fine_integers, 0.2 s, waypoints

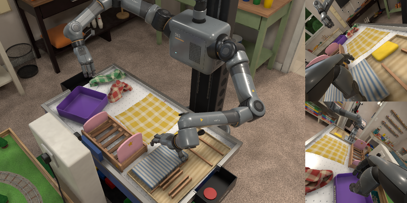R 540 -298 204, -1 0 -100, 37 93 0, 24, tips 17 26 123, 25 67 125, 6 67 124, -14 67 121. L 551 255 47, 1 -2 -100, 3 100 -2, 96, tips 17 31 111, 31 -123 112, 6 -125 113, -20 -124 110. Base. Camera 1115 752 1070, -50 -52 -69, -70 72 -4
54003,-29848,20380,-5848,-30765,-37,2385,1725,2631,12343,2529,6656,12475,560,6677,12437,-1437,6705,12096,55148,25530,4731,432,31313,-261,9600,1690,3103,11122,3103,-12333,11224,560,-12468,11324,-1977,-12395,10964,0,0,0

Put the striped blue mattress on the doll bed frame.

54000,-29843,20384,-5849,-30763,-38,2406,1733,2618,12343,2538,6649,12477,560,6609,12398,-1417,6677,12093,55824,25415,4415,425,31303,-244,9600,1728,3103,11100,3069,-12373,11234,560,-12476,11314,-1985,-12334,10988,1,1,0
